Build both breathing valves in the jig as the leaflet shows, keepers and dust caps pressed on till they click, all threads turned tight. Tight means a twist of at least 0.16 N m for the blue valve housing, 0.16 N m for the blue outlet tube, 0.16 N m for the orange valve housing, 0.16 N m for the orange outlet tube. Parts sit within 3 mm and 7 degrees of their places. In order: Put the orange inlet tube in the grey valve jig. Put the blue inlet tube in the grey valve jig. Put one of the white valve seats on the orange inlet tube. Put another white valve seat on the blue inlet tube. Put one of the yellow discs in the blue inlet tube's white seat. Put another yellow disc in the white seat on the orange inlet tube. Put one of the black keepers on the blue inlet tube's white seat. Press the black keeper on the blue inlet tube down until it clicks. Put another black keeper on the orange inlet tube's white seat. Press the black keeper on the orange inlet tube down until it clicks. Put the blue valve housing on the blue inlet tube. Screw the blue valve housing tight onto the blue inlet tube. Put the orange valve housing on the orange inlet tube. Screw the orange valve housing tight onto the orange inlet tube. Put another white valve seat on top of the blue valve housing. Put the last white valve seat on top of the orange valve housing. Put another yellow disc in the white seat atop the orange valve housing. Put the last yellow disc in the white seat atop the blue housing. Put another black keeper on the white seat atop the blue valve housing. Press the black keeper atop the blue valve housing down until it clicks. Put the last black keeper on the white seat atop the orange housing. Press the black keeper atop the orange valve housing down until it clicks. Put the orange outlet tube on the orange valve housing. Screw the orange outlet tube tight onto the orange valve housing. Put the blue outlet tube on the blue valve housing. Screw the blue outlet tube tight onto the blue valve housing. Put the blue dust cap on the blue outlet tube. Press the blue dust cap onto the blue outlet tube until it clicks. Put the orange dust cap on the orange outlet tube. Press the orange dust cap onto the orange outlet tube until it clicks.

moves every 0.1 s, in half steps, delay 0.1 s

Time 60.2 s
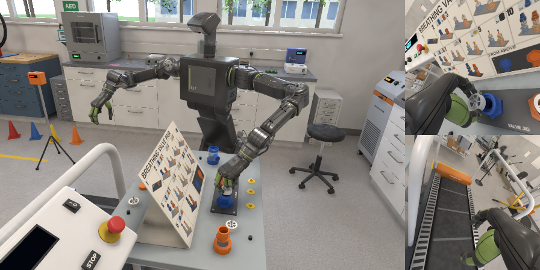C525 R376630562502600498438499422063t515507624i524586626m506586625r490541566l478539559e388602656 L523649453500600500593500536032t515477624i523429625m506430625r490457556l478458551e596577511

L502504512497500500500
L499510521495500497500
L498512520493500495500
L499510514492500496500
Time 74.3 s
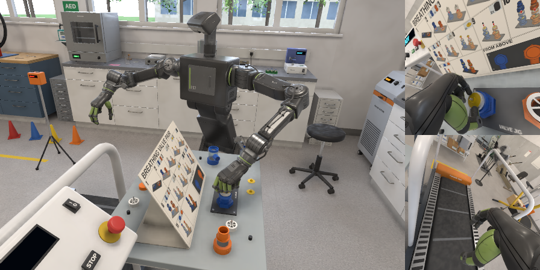C525 R376630562502600498438499422063t515507624i524586626m506586625r490541566l478539559e388601656 L523657456499600500591501540016t517475606i517432607m506456567r490458560l479459554e597579511

Li500502500m500500501
Lt500499500i500501500
Lt500501500i500499500m500500499
Lt500504500i500497500m500500499
Lt499505500i499495500
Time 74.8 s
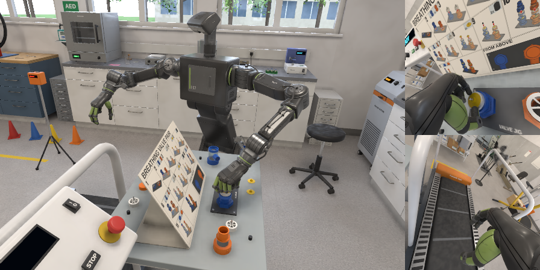C525 R376630562502600498438500422063t515507624i524586626m506586625r490541566l478539559e388601656 L523657455499600500591501540017t517476606i517432607m506456567r490458560l479459554e597579511

hold
Li499496501
hold
L501496502t500502500i499494501m500500502r500500501l500500501
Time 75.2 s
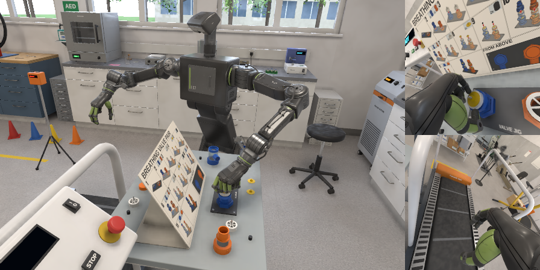C525 R376630562502600498438499422063t515507624i524586626m506586625r490541566l478539559e388601656 L523657456499600500592501540023t517480607i517429607m506456567r490458560l479459554e597579511

L501486502i499494501m500500504r500501503l500501502
L501474502i499494501m500500506r500502503l500501504
L498468501i500499500r500502503l500501503
L498470501i500502500m500500503r500500502
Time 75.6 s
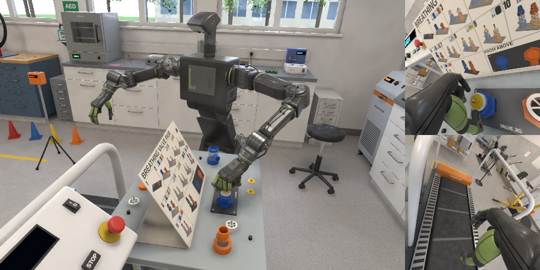C525 R376630562502600498438500422063t515507624i524586626m506586625r490541566l478539559e388601656 L523653456499600500591501540028t517482607i516422608m506457572r490460563l478461558e598577512

L501482502m500500502r500500502l500500501
Ll501500501
hold
Lr500500501
L501496504500502500500i500499500
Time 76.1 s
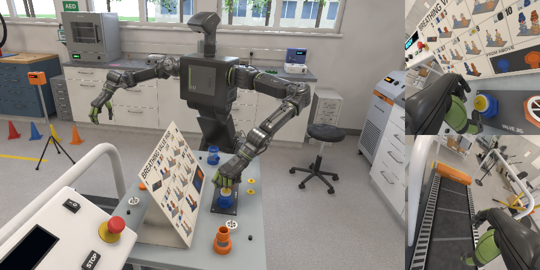C525 R376630562502600498438500422063t515507624i524586626m506586625r490541566l478539559e388601656 L523651455500600500591501540027t517482607i516425608m506457574r490460565l479461559e598577512

L509484514501512502500
L517474524501524502500
L527480540500538500500
L533488550500550500500
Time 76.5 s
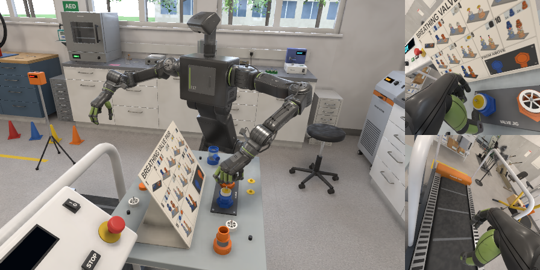C525 R376630562502600498438500422063t515507624i524586626m506586625r490541566l478539559e388601656 L527647460499600500597501524027t517482607i516424608m506457574r490460566l479461559e602577515

L537492552500554500500
L537494552500554500500
L536494553500554500500e513496510
L536492553501554502500e509496508
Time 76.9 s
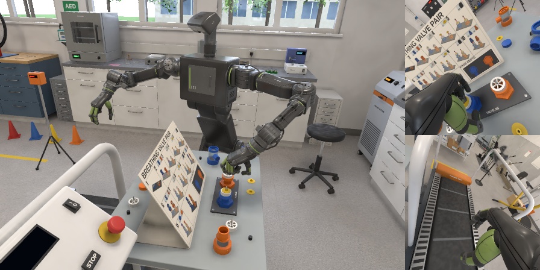C525 R376630562502600498438500422063t515507624i524586626m506586625r490541566l478539559e388601656 L535646472499600499599501483027t517482607i516424608m506457574r490460566l479461559e606577518

L537492552502554499500e509498508
L539494554502554499500e508498506
L537494555500554500500
L536496553500554500500
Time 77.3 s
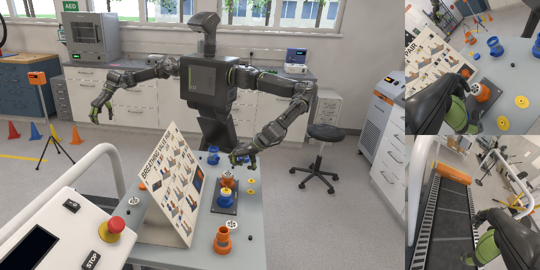C525 R376630562502600498438500422063t515507624i524586626m506586625r490541566l478539559e388601656 L543645483499600499584500445027t517482607i516424608m506457574r490460566l479461559e609577521

L537510552502554499500
L536528551502552499500
L529556541502542499500
L520576528500528500500
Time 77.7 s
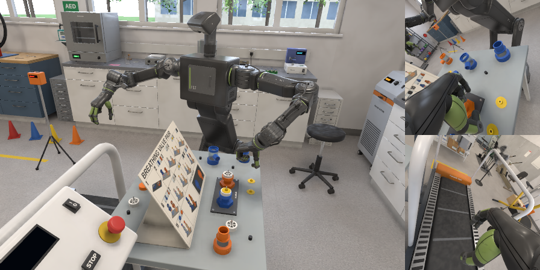C525 R376630562502600498438499422063t515507624i524586626m506586625r490541566l478539559e388601656 L550652493500600500558500418027t517482607i516424608m506457574r490460566l479461559e609578521

L510570515500516500500
L505550506
L503526503
hold
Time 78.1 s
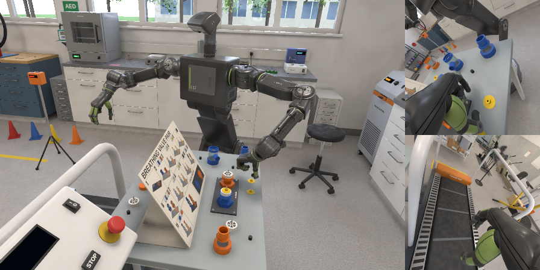C525 R376630562502600498438500422063t515507624i524586626m506586625r490541566l478539559e388601656 L551664495500600500552500414027t517482607i516424608m506457574r490460566l479461559e607582519

L500498503
hold
L503500503
L511512507
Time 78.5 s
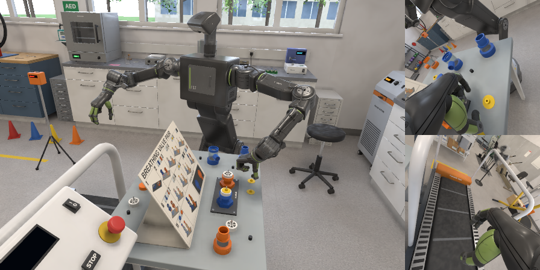C525 R376630562502600498438499422063t515507624i524586626m506586625r490541566l478539559e388601656 L551664495500600500552500415027t517482607i516424608m506457574r490460566l479461559e607582519

L520524512t500498500i500503500
L520532512t500497499i500503499m500500499r500500499
L515534509t500498500i500502500m499500500r500499500e493504495
L507532505t500498499i500502499m500500499
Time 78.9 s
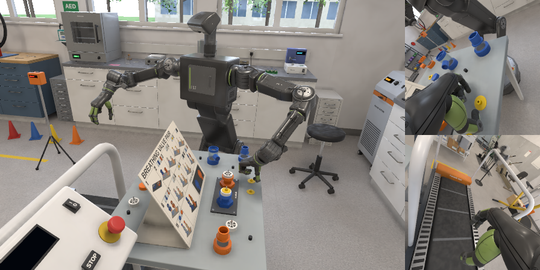C525 R377630562502600498438499422063t515507624i524586626m506586625r490541566l478539559e388601656 L555671497500600500552500415024t517480606i516426607m506457574r490460565l479461559e607583520

L501526502t500501500i500500501m500500501r500500501
L500514503t500499500i500502500m500500499r500500499
Lt500500501i500500501m500500501r500501500
Li500499500r499500500
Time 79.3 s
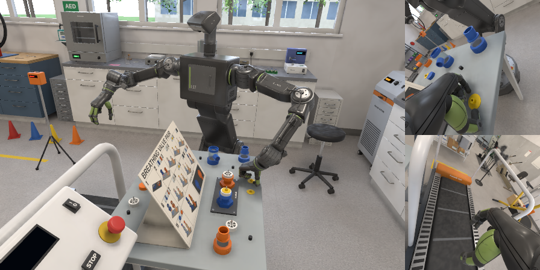C525 R376630562502600498438500422063t515507624i524586626m506586625r490541566l478539559e388601656 L555675497500600500552500415022t516479606i517428607m506457574r490460566l479461559e606584519

L501500502t501496500i501505500r500500501
L501500502t501495499
hold
Lt500497500i500504500
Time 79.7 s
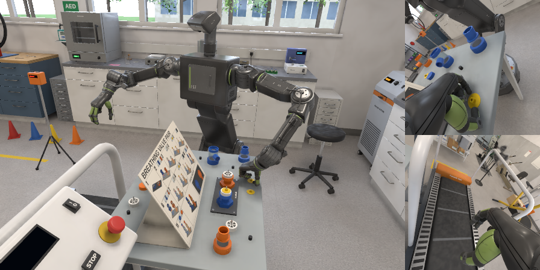C525 R376630562502600498438500422063t515507624i524586626m506586625r490541566l478539559e388601656 L555675498500600500552500415016t517475606i518432607m506457575r490460566l479461559e606584519

Lt500502500i500501500
Lt500500499i500503499m500500498r500500498l500500499
Lt500498499m500500497r500500497l500500497
Lt500497499i501504499m500500497
Lm500500497r500500497
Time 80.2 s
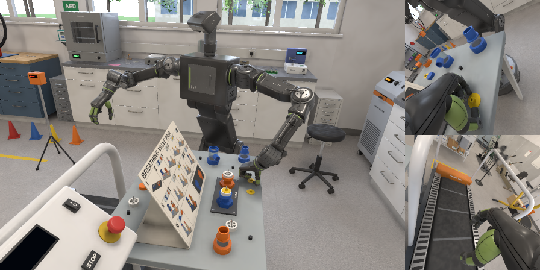C525 R376630562502600498438500422063t515507624i524586626m506586625r490541566l478539559e388601656 L555675497500600500552500415016t517476606i517433607m506457572r490460564l479461557e606584519

Lm500500497r500500497l501499498
Lm500500497l501499498
L501496502t500499499i500503499m500500497r500500497l500500498
L501476502r500499498l500500499
